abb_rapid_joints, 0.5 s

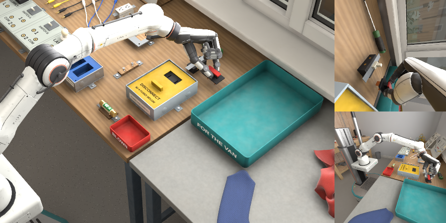R joints -3 52 53 -76 57 9, 898 -142 64, -3 -72 -69, 99 -9 5, 1, tips 22 49 177, 24 78 177, 9 64 89, -14 61 79, -31 60 72. Torso joints 342. Base. Camera -127 -1044 1394, 44 49 -75, 75 -67 0
MoveAbsJ [-3.2,51.7,52.7,-75.9,57.2,9.2], vmax, fine, tool0;
g_MoveTo 0.8;
Set_thumb [21.6,48.7,176.8];
Set_index [23.6,77.7,177.0];
Set_middle [9.2,63.8,88.9];
Set_ring [-14.1,60.7,79.2];
Set_little [-31.3,59.5,71.9];
Set_torso [342.4];
Set_base [0.0,0.0,0.0];

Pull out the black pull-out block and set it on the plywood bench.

MoveAbsJ [-4.1,53.2,53.7,-80.9,58.1,12.1], vmax, fine, tool0;
g_MoveTo 0.0;
Set_thumb [28.4,98.6,151.9];
Set_index [31.2,37.7,154.9];
Set_middle [9.0,64.2,88.4];
Set_ring [-14.5,60.6,79.1];
Set_little [-30.6,59.1,72.3];
Set_base [0.1,0.1,0.0];
